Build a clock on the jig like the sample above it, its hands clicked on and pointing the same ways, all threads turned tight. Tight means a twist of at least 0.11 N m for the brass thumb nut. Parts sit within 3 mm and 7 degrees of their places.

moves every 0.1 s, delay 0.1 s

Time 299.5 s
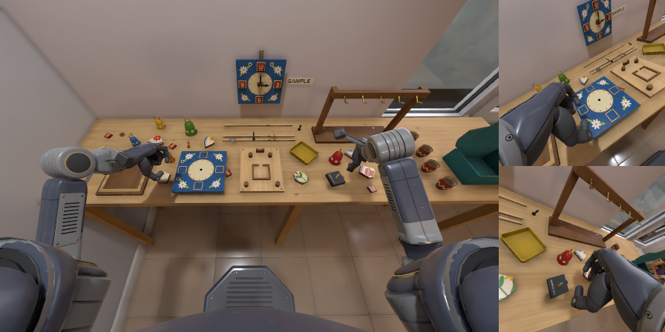C555 R589628345500600500551500586018t517524606i517570607m506543575r490540566l479539560e600616258 L435622334534594500484506401018t517476607i517430607m506456574r490460566l479461559e403617243 E500555

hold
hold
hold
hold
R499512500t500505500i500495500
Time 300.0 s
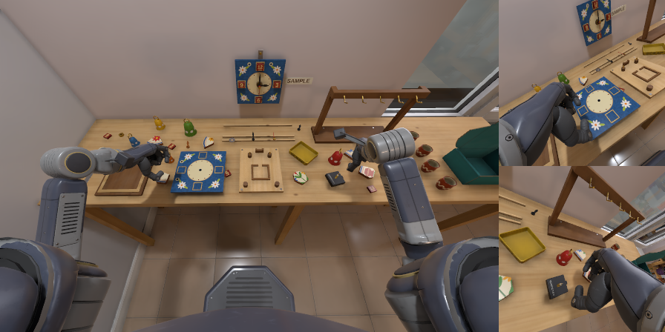C555 R589628345500600501551500586018t517524606i517570607m506543575r490540566l479539560e600616258 L434622334534594500484506401018t517476607i517430607m506456574r490460566l479461559e403617243 E500555

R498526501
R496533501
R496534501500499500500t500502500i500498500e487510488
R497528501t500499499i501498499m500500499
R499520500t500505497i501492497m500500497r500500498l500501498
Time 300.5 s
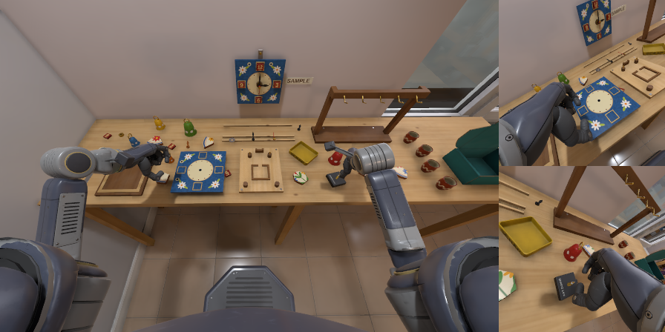C555 R588642346500600500550500587011t517529607i517565608m506543574r490540566l479539560e594621253 L434622334534594500484506401018t517476607i517430607m506456574r490460566l479461559e403617243 E500555

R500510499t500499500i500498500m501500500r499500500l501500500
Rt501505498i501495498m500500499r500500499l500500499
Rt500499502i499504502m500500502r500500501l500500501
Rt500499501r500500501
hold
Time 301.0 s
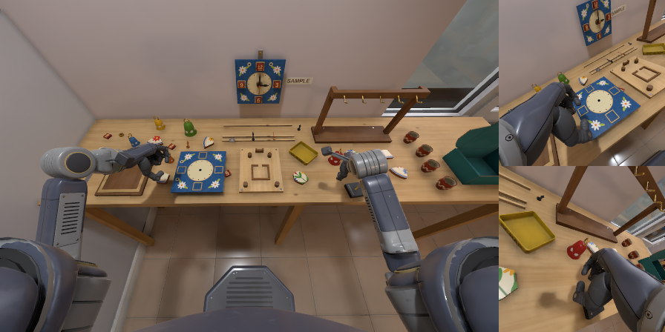C555 R588646346500600500550500587008t518531606i518563607m506543574r490540566l478539559e592622251 L434622334534594500484506401018t517476607i517430607m506456574r490460566l479461559e403617243 E500555

hold
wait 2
R503499497500496500500
R507498494500491500500
R510496491500486500500
R512496490500483500500
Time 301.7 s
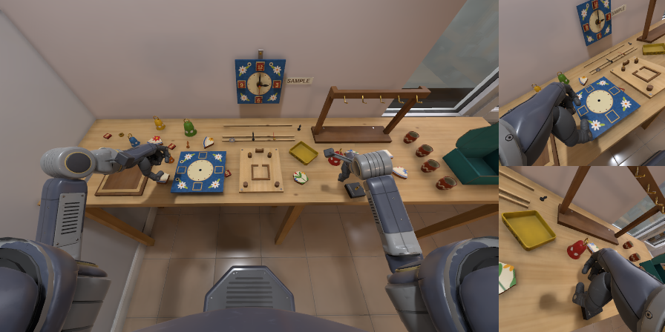C555 R589646344500600500542500591010t517529606i517565608m506543574r490540566l478539559e593622247 L434622334534594500484506401018t517476607i517430607m506456574r490460566l479461559e403617243 E500555

R513496490500482500500e512492484
R512496490500482500500e514490485
R512497490500482500500e514490487
R511498490500481500500
R510498491500481500500
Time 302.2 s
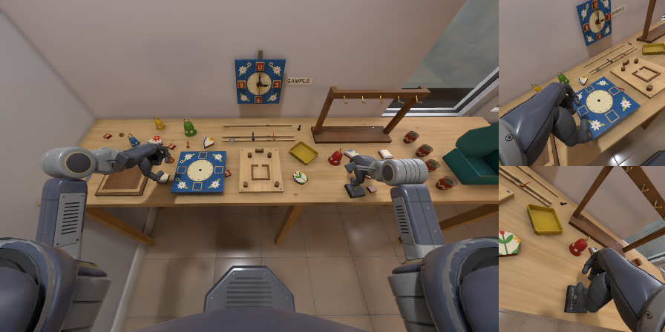C555 R596644339500600500508500600010t517529606i517565608m506543574r490540566l478539559e600617239 L434622334534594500484506401018t517476607i517430607m506456574r490460566l479461559e403617243 E500555

R509497492500482500500
R509498492500482501500
R509500492500482501500
R509503492500483500500
R509505492500486500500
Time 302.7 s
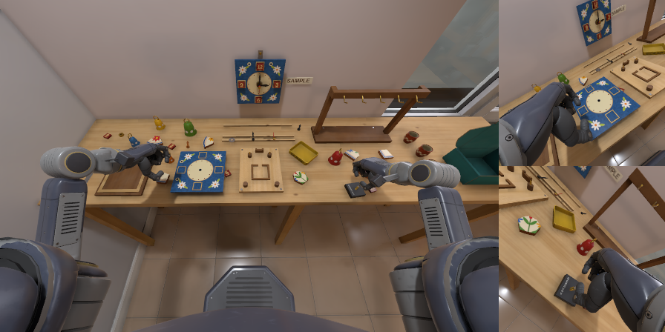C555 R601644336500600500477500597010t517529606i517565608m506543574r490540566l478539559e605612236 L434622334534594500484506401018t517476607i517430607m506456574r490460566l479461559e403617243 E500555

R506505495500489500500
R501505498500492500500
R499503499
hold
hold
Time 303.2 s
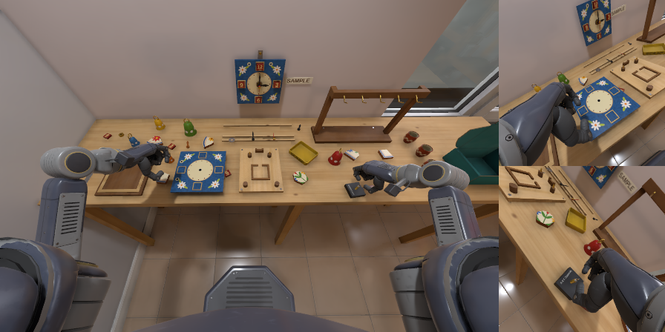C555 R603646334500600500460500591010t517529606i517565608m506543574r490540566l478539559e607611236 L434622334534594500484506401018t517476607i517430607m506456574r490460566l479461559e403617243 E500555

hold
hold
R499500499
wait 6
R499495499e504496500
R499493499500499500500
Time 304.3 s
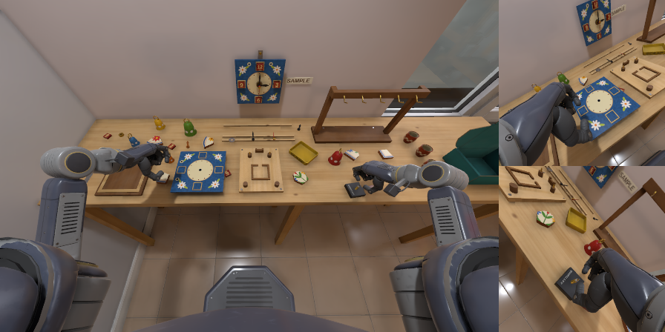C555 R603646334500600500460500592010t517529606i517565608m506543574r490540566l478539559e607610236 L434622334534594500484506401018t517476607i517430607m506456574r490460566l479461559e403617243 E500555

R499498499
R499505499
R500505499
hold
hold
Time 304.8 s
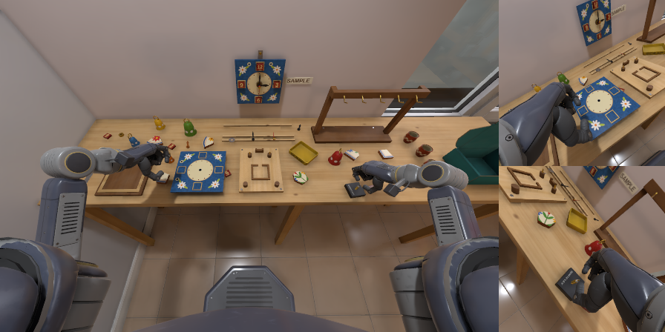C555 R603646334500600500459500591010t517529606i517565608m506543574r490540566l478539559e607610236 L434622334534594500484506401018t517476607i517430607m506456574r490460566l479461559e403617243 E500555

hold
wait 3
R500506499
R500513499
R500516500
R500516500
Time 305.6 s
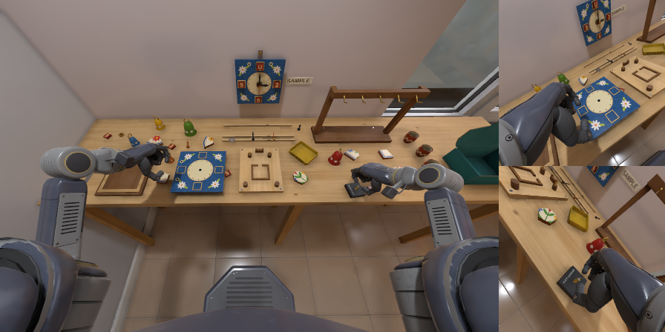C555 R603651334500600500459500591010t517529606i517565608m506543574r490540566l478539559e605612236 L434622334534594500484506401018t517476607i517430607m506456574r490460566l479461559e403617243 E500555

R499514499
R499510499
R500505499
hold
hold
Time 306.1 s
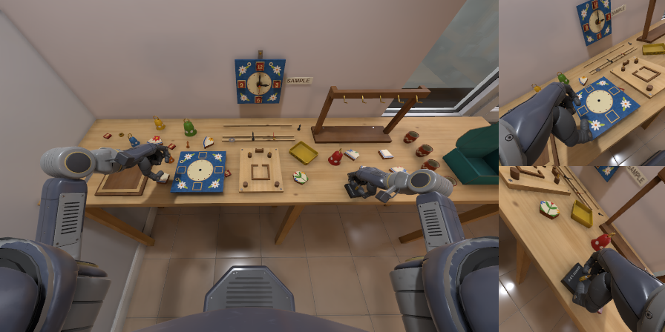C555 R603656334500600500459500591010t517529606i517565608m506543574r490540566l478539559e603613236 L434622334534594500484506401018t517476607i517430607m506456574r490460566l479461559e403617243 E500555

Rt500504500i501496500
Rt500505500i501495500
Ri501495500
Ri500495500
Ri500495500
Rt500501500i500495500
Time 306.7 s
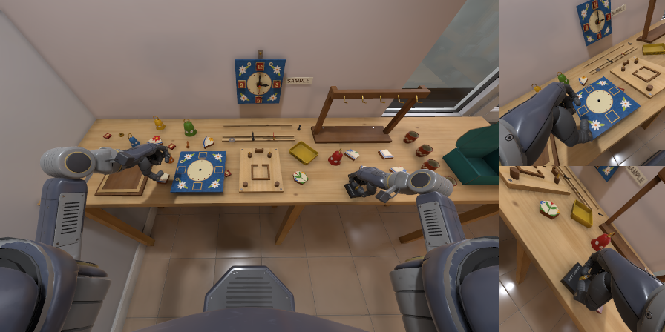C555 R603656334500600500459500591002t518534606i518558608m506543574r490540566l478539559e603613236 L434622334534594500484506401018t517476607i517430607m506456574r490460566l479461559e403617243 E500555

Rt500502500i501495500
Rt500503500i501495499
Rt500500499i500499499
Rt500502498i500497497m500500499r500500499l501500499
Rt501505497i501495497m500500497r500500497l501500497
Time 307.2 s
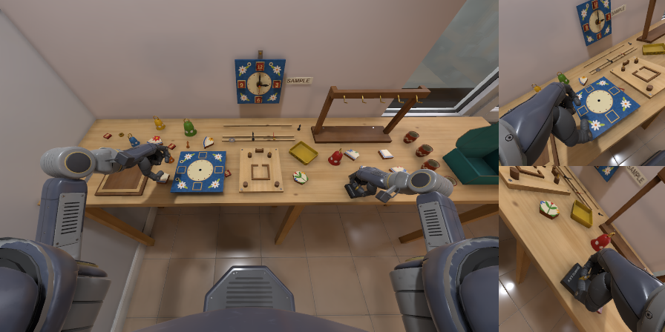C555 R603656334500600500459500591000t517535606i519555608m506543574r490540566l478539559e603613236 L434622334534594500484506401018t517476607i517430607m506456574r490460566l479461559e403617243 E500555

Ri501495497
Rt501506497i501494497m500500497r500500497
Rm500500497r500500497l501500498
Rm500500497l501500498
Rt501506498m500500497r500500497l500500498
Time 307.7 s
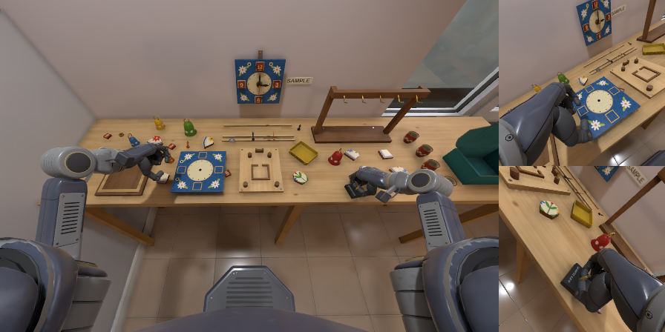C555 R603656334500600500459500591000t518536605i519554607m506543569r490540561l479539555e603613236 L434622334534594500484506401018t517476607i517430607m506456574r490460566l479461559e403617243 E500555

Rm500500497r500500497l500500498
hold
R500499499m500500497r500501497l500501498
R500497499
R500493499
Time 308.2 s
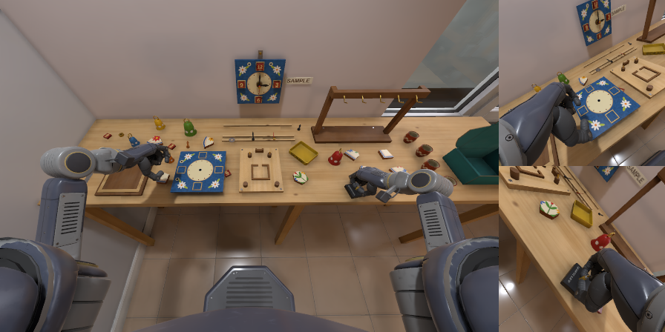C555 R603655334500600500459500591000t518536606i519554608m507543565r490540557l478540552e604613236 L434622334534594500484506401018t517476607i517430607m506456574r490460566l479461559e403617243 E500555

R499490499m500501498r500501499l500501499
R499488499
R497487500e506494500
R487489502501496500500m500501499r499502499l500501499
R475492504501491501500
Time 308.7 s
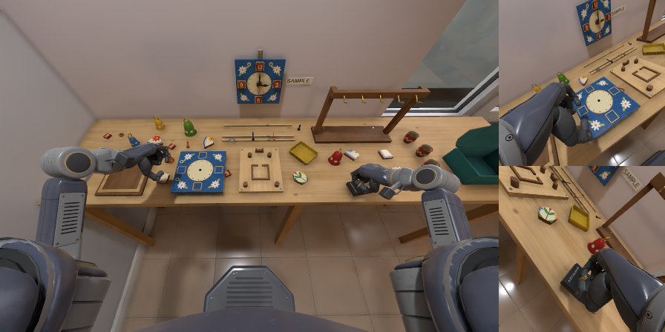C555 R600650334500600500457500590000t518536606i519554608m507545563r490542556l478541551e606611237 L434622334534594500484506401018t517476607i517430607m506456574r490460566l479461559e403617243 E500555

R462492507500486501500
R454490509500483501500
R451489510501482501500e507495524
R450489510501482502500e507494527
R449488510501481502500e504494531
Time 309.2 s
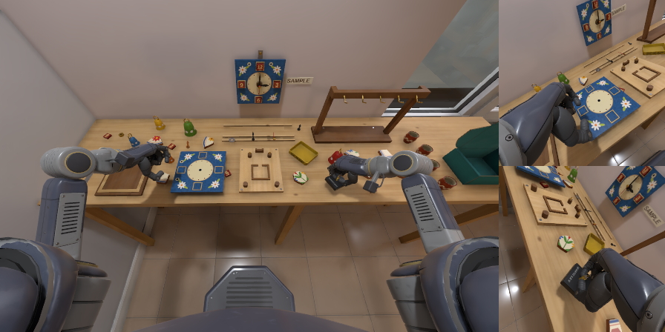C555 R576645339498600501431498573000t518536606i519554608m507545563r490543556l478542551e608609248 L434622334534594500484506401018t517476607i517430607m506456574r490460566l479461559e403617243 E500555

R449488510501481502500e501493534
R450489510501481502500e499492537
R450489510501481501500e497492540
R449489510501482501500e494491542
R449489510501482502500e490490543
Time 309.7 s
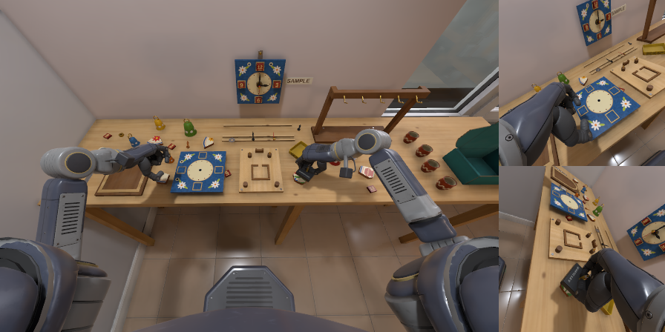C555 R551639345496600501412496546000t518536606i519554608m507545563r490543556l478542551e608606264 L434622334534594500484506401018t517476607i517430607m506456574r490460566l479461559e403617243 E500555

R450489510501482502500e485489543
R451489509501482502500e481488543
R455491508501481502500e479488540
R460494508501481502500e477489536
R465502507501482502500e475491531
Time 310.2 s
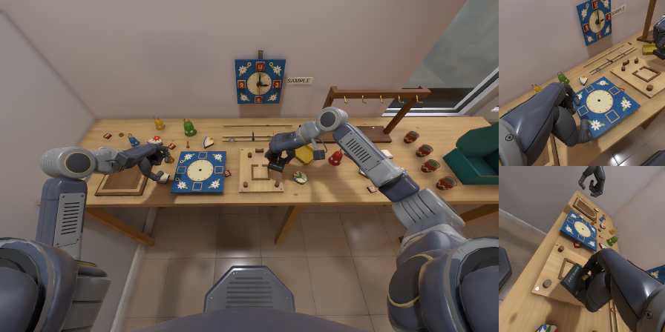C555 R522634351492600499401492509000t518536606i519554608m507545563r490543556l478542551e597598292 L434622334534594500484506401018t517476607i517430607m506456574r490460566l479461559e403617243 E500555

R470511505501483501500
R479522503501485501500
R488530501501486502500
R496528500501489501500
R500520500501493501500
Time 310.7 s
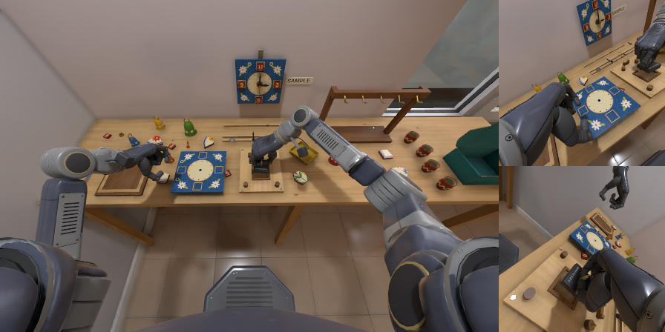C555 R512646353491600498402490481000t518536606i519554608m507545563r490543556l478542551e585599300 L434622334534594500484506401018t517476607i517430607m506456574r490460566l479461559e403617243 E500555

R501510499500496501500
R501503498500499500500
hold
hold
hold
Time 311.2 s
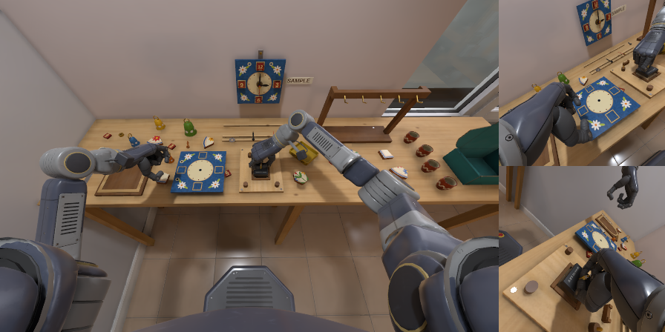C555 R512649353490600498403490478000t518536606i519554608m507545563r490543556l478542551e584600300 L434622334534594500484506401018t517476607i517430607m506456574r490460566l479461559e403617243 E500555

hold
R502499500
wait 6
R500499498500499499500
R500500497501499497500
R500503498
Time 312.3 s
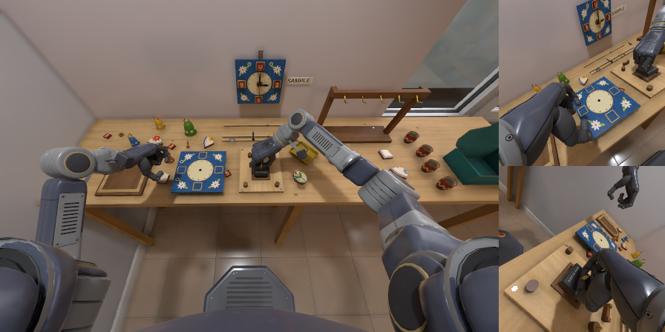C555 R512649353493600498403492477000t518536606i519554608m507545563r490543556l478542551e584599300 L434622334534594500484506401018t517476607i517430607m506456574r490460566l479461559e403617243 E500555

R500506499
R501508499
R501507499
hold
R500500499
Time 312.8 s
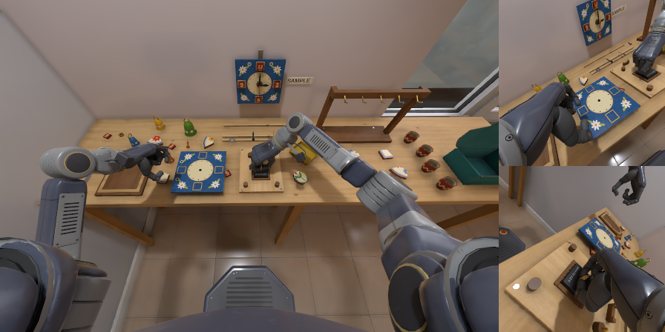C555 R512652353493600498403493477000t518536606i519554608m507545563r490543556l478542551e583600300 L434622334534594500484506401018t517476607i517430607m506456574r490460566l479461559e403617243 E500555

hold
hold
R501500499
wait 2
Rt500503499i500497499
Rt500499500i500499500
Rt500498500i500501500
Rt500497501i500503500
Rt500496500i499504500
Rt500492501i499511499m500499503r500499502l500499501
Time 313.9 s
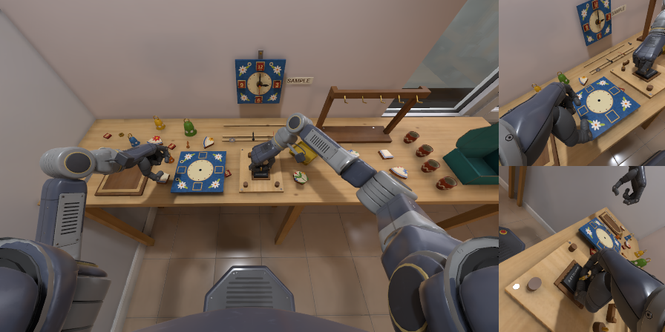C555 R512653353493600498403493477003t518533606i519557608m507545563r490543556l478542551e583600300 L434622334534594500484506401018t517476607i517430607m506456574r490460566l479461559e403617243 E500555

Rt500491502i499509500m500499506r501497503l501497503
Rt499492502r500498506l501498506
Rt500494501m500500506r500499504l501499504
R501500499m500500506l500500502
Rt500497500r500501504l500500502
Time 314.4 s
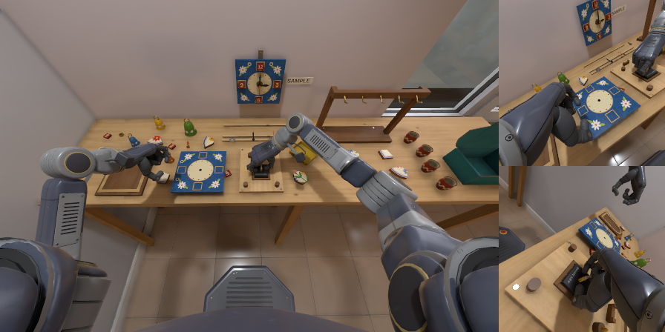C555 R512652353493600499403493477016t517524606i518565608m507544571r490541561l478540556e583600300 L434622334534594500484506401018t517476607i517430607m506456574r490460566l479461559e403617243 E500555

hold
Rt500499500m500500501
Rr500500502l501500502
R501499499t500501500r500499501
R500497499
R500494499t500501500
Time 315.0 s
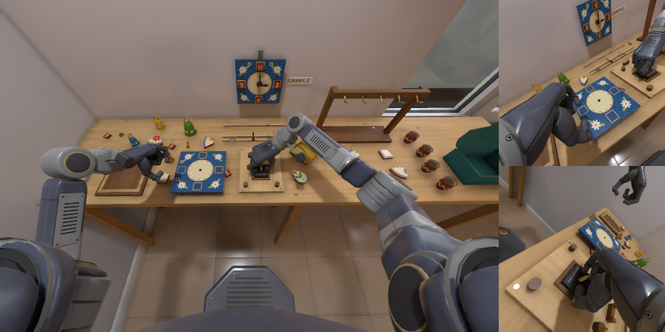C555 R512652353493600498403493477016t517524606i518566608m507544574r490541566l479540559e583600300 L434622334534594500484506401018t517476607i517430607m506456574r490460566l479461559e403617243 E500555

R500490499t500503501e502493504
R501488499500502500500t500504500
R501488499500506500500
R502488499500511500500t500501500i500501500m500500501
R504484499499515499500
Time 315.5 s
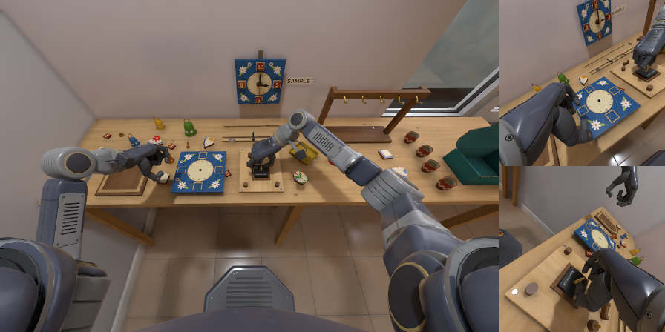C555 R512646353493600499401493486012t517528606i518566608m507544574r490540566l479540559e587599299 L434622334534594500484506401018t517476607i517430607m506456574r490460566l479461559e404617243 E500555

R506482500499516499500t500499500
R507483501500517499500
R507486501500518499500
R507489501500518499500e512498493
R506490501500518499500
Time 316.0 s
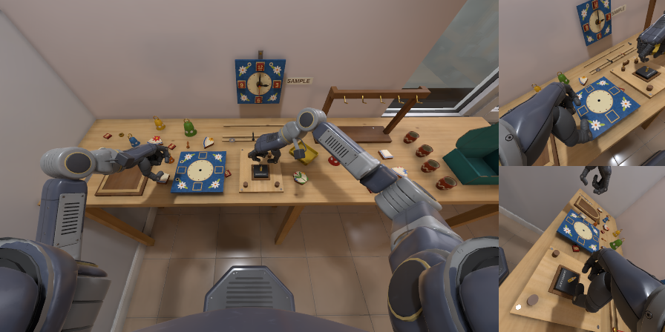C555 R515639354495600500401495515013t517527606i518567608m507544575r490540566l479540559e592599295 L434622334534594500484506401018t517476607i517430607m506456574r490460566l479461559e403617243 E500555

R507489501500518499500
R507489501499518499500
R508489501499518499500
R508488502500518499500
R509488502500518499500e507495498
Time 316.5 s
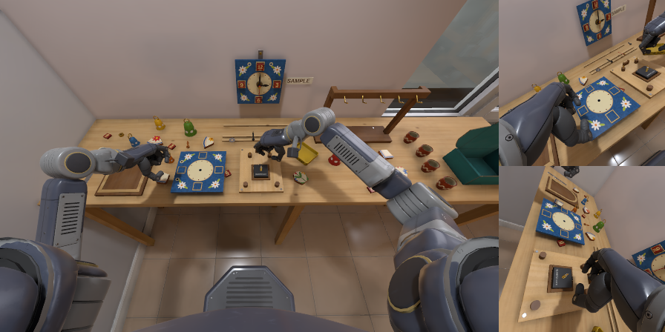C555 R520632355497600500414497551013t517527606i518567608m507544575r490540566l479540559e598598290 L434622334534594500484506401018t517476607i517430607m506456574r490460566l479461559e403617243 E500555

R509488502500517499500
R509488502500516499500
R507489501499515499500
R506492501499512499500
R504495500500507499500
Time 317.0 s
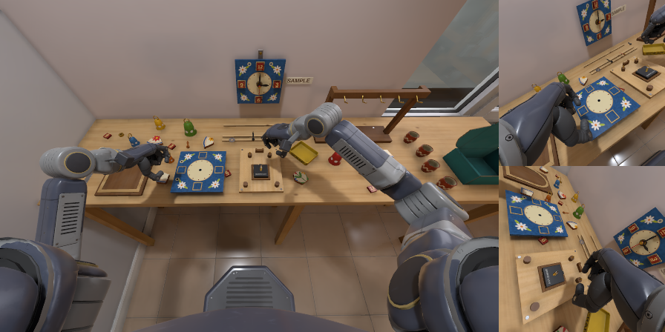C555 R524627357499600500432499574013t517527606i518567608m507544575r490540566l479540559e600596290 L434622334534594500484506401018t517476607i517430607m506456574r490460566l479461559e403617243 E500555

hold
hold
R500499499500500500500
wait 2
B501501503
B504502510
B508505521
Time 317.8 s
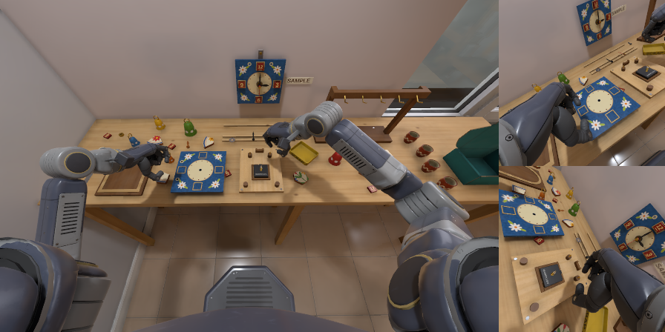C555 R524626357500600500434499575013t517527606i518567608m507544575r490540566l479540559e600596291 L434622334534594500484506401018t517476607i517430607m506456574r490460566l479461559e403617243 E500555

B511508533
B515511544
B518513553
B521515560
B523517567
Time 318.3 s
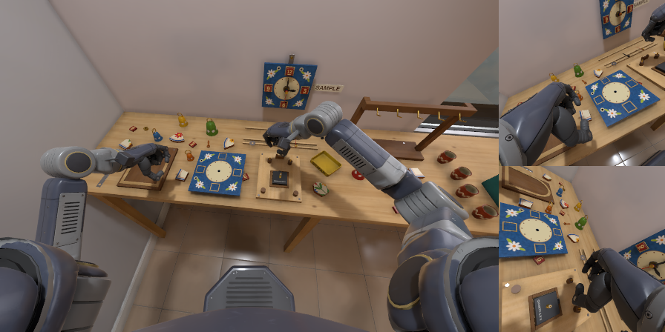C555 R524626357499600500434500575013t517527606i518567608m507544575r490540566l479540559e598596294 L434622334534594500484506401018t517476607i517430607m506456574r490460566l479461559e402617242 E500555

B524519572
B525520576
B525520577
B525519577
B525519575
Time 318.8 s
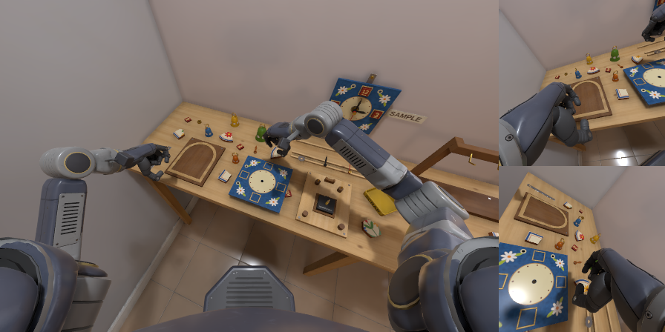C555 R524626356500600500434500575013t517527606i518567608m507544575r490540566l479540559e598596294 L434622334534594500484506401018t517476607i517430607m506456574r490460566l479461559e402617241 E500555

B524518571
B522517566
B520515559
B518513551
B514510542
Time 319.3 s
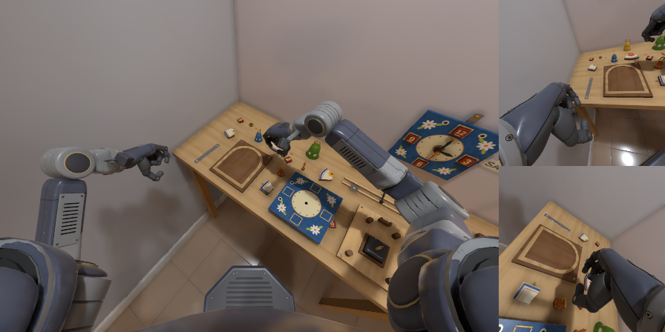C555 R524626356500600500434500575013t517527606i518567608m507544575r490540566l479540559e601596290 L434622334534594500484506401018t517476607i517430607m506456574r490460566l479461559e404617242 E500555

B511508532
B507505521
B503502509
hold
hold
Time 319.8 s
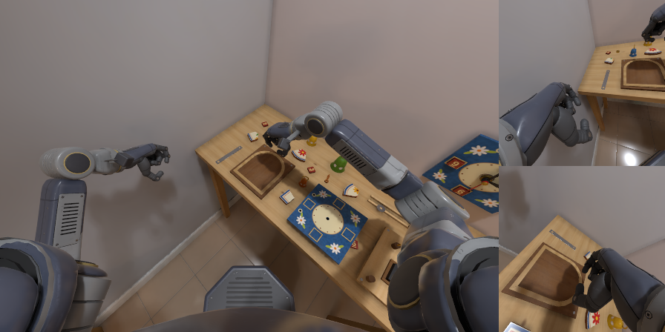C555 R525626356500600500434500575013t517527606i518567608m507544575r490540566l479540559e601596289 L435622334534594500484506401018t517476607i517430607m506456574r490460566l479461559e404617242 E500555

hold
hold
hold
hold
hold
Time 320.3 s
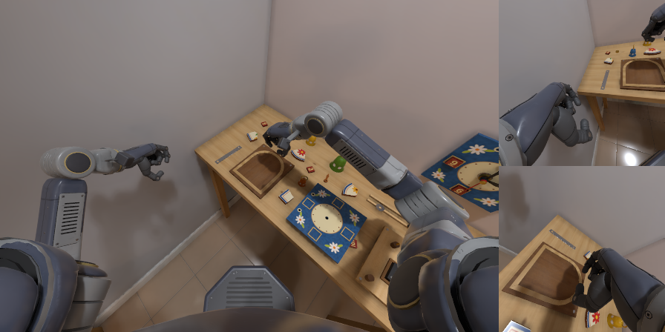C555 R524626357500600500434500575013t517527606i518567608m507544575r490540566l479540559e600596290 L434622334534594500484506401018t517476607i517430607m506456574r490460566l479461559e403617243 E500555

hold
R491504503
R480510509
R472515513
R466517516
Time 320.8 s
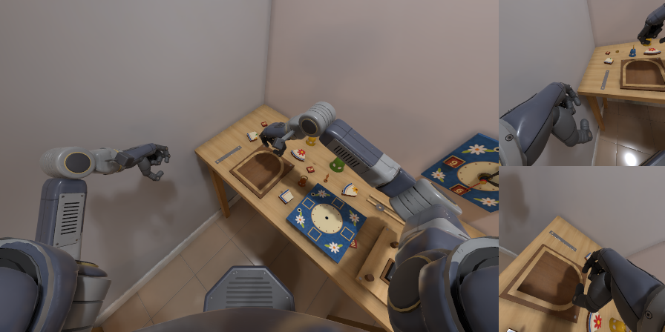C555 R520628359500600500434500575013t517527606i518567608m507544575r490540566l479540559e597597293 L434622334534594500484506401018t517476607i517430607m506456574r490460566l479461559e403617243 E500555

R463519517
R462519517e468498521
R461519518e467496520
R461520518e464496519
R462520518
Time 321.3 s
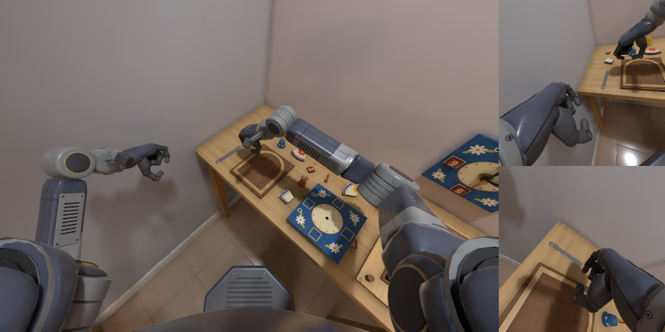C555 R500639368500600499434500575013t517527606i518567608m507544575r490540566l479540559e581596304 L434622334534594500484506401018t517476607i517430607m506456574r490460566l479461559e403617243 E500555

R463519518
R468519515
R475518512
R486516507
R494514503
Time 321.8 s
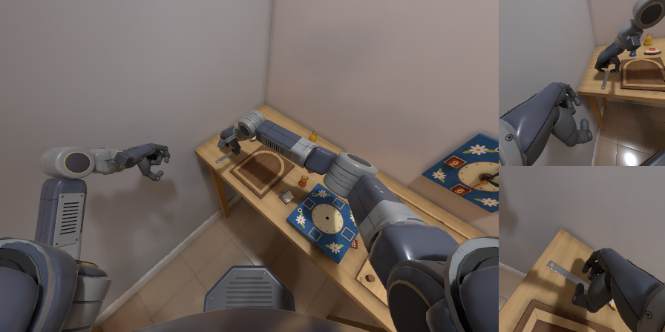C555 R481650377500600499434500575013t517527606i518567608m507544575r490540566l479540559e561594310 L435622334534594500484506401018t517476607i517430607m506456574r490460566l479461559e404617243 E500555

R499508500
hold
R501499499
R501499499500500500500
hold
hold
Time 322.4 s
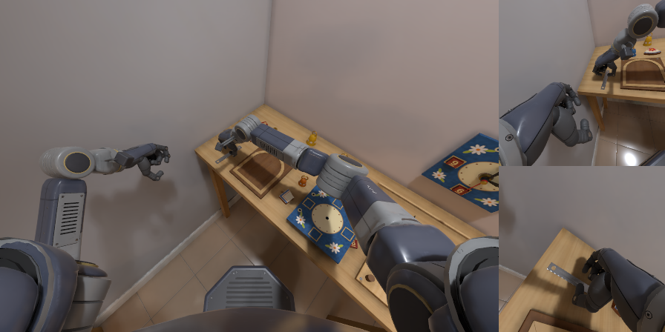C555 R479654378500600500434500575013t517527606i518567608m507544575r490540566l479540559e558595310 L435622334534594500484506401018t517476607i517430607m506456574r490460566l479461559e403617243 E500555

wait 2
R501506499
R501514498
R500516498
R501512499
R501506499
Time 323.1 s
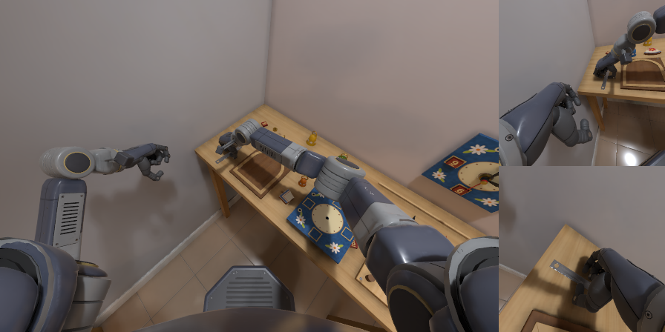C555 R479659378500600500434500575013t517527606i518567608m507544575r490540566l479540559e556597309 L435622334534594500484506401018t517476607i517430607m506456574r490460566l479461559e403617243 E500555

hold
R502502498
Rt500504500i500496500
Rt500505500
hold
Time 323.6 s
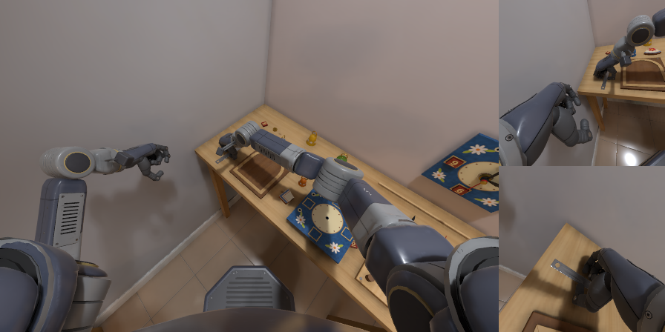C555 R479660379499600500434499575011t517529606i518564607m507544575r490540566l479540559e556597309 L435622334534594500484506401018t517476607i517430607m506456574r490460566l479461559e403617243 E500555

Ri500496501
Ri500496501
Rt500502501i500496501
Rt500499500i500499500
Rt501502498i501498498m500500497r500500498l500500499
Rr500500497l500500497
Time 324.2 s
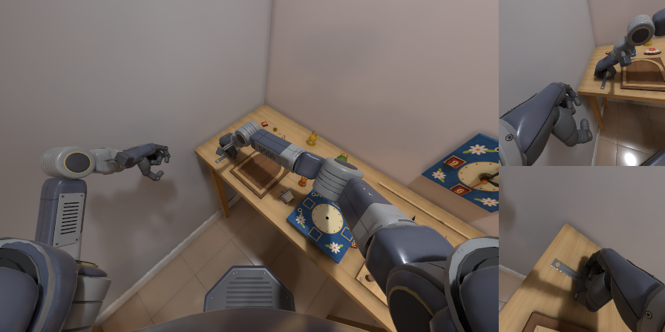C555 R479660379499600500434499575006t517532606i518561607m507544574r490540565l479540559e556597309 L435622334534594500484506401018t517476607i517430607m506456574r490460566l479461559e403617243 E500555

Rt501504499i501496499m500500497
Rt500503499m500500497r500500497
Rm500500497r500500497l501501498
Ri500496499m500500497l501501498
Rm500500497r500500497l500501498
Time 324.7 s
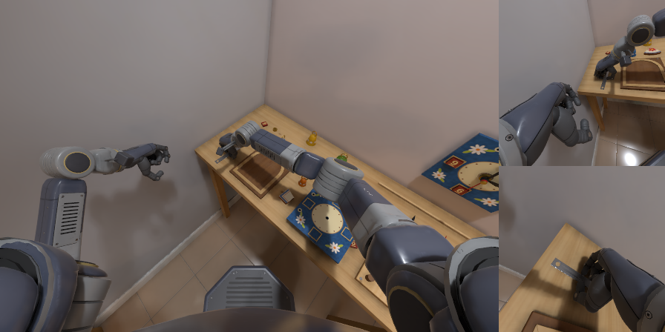C555 R479660379499600500434499575006t518532606i518561607m507544569r490540561l479540555e556597309 L435622334534594500484506401018t517476607i517430607m506456574r490460566l479461559e403617243 E500555

R502501498
R502499498m500500497r500501498l500500498
R502496498e501495503
R501492499
R501487499r500501499l500501499
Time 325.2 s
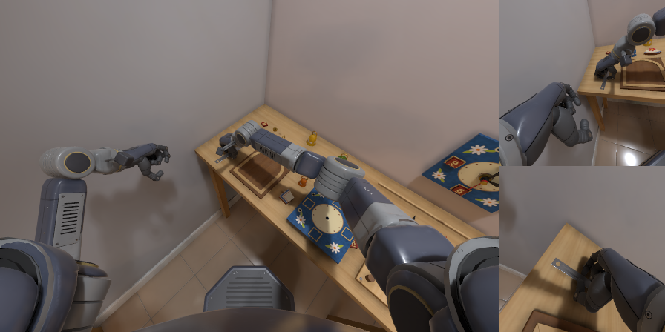C555 R479659378500600500434500575006t518532606i518561608m507544565r490541558l479541553e557596309 L435622334534594500484506401018t517476607i517430607m506456574r490460566l479461559e404617243 E500555

R503486498
R512486495
R524488490500500501500
R535487486499500503500
R542485483499499503500e543508484
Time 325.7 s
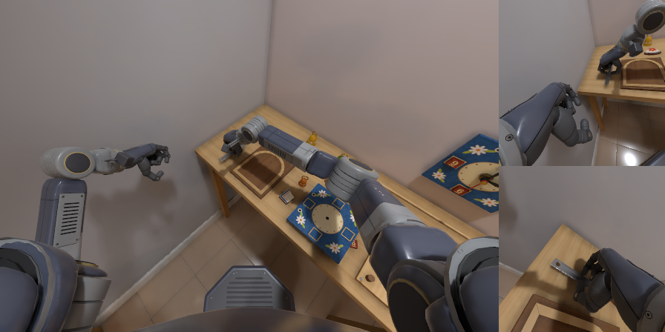C555 R486653376499600500434499575006t518532606i518561608m507544565r490542558l478542552e564597308 L435622334534594500484506401018t517476607i517430607m506456574r490460566l479461559e404617243 E500555

R546483482499499503500e544507481
R547483481499499503500e541507477
R547483481498499503500e538506475
R547483481498499503500e535505473
R547483481499499503500e532504472
